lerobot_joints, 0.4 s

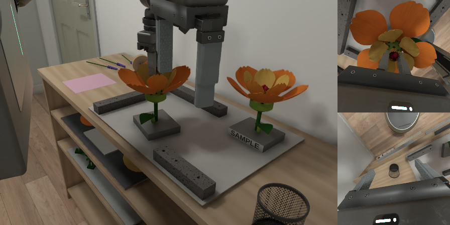R joints 142 37 -102 138 -70 42 -166, 344 -218 1242, 0 0 -100, 0 100 0, 110. L joints 125 28 -126 121 -59 18 -55, 460 219 1091, 0 0 -100, -79 -61 0, 24. Torso joints 810. Base. Camera 201 -524 1371, 33 82 -47, 93 -37 1
{"right_j1.pos": 142.1, "right_j2.pos": 36.6, "right_j3.pos": -102.0, "right_j4.pos": 137.8, "right_j5.pos": -70.4, "right_j6.pos": 42.0, "right_j7.pos": -165.7, "right_grip.pos": 100, "left_j1.pos": 125.1, "left_j2.pos": 27.7, "left_j3.pos": -126.4, "left_j4.pos": 120.8, "left_j5.pos": -59.1, "left_j6.pos": 17.5, "left_j7.pos": -54.6, "left_grip.pos": 22, "t1.pos": 809.8, "forward.pos": 0.0, "left.pos": 0.0, "turn_left.pos": 0.0}

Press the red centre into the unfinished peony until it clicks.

{"right_j1.pos": 142.1, "right_j2.pos": 36.6, "right_j3.pos": -102.0, "right_j4.pos": 137.8, "right_j5.pos": -70.5, "right_j6.pos": 42.1, "right_j7.pos": -165.7, "right_grip.pos": 100, "left_j1.pos": 123.7, "left_j2.pos": 27.5, "left_j3.pos": -126.7, "left_j4.pos": 120.9, "left_j5.pos": -58.6, "left_j6.pos": 15.8, "left_j7.pos": -54.4, "left_grip.pos": 18, "t1.pos": 809.5, "forward.pos": 0.1, "left.pos": 0.0, "turn_left.pos": 0.0}
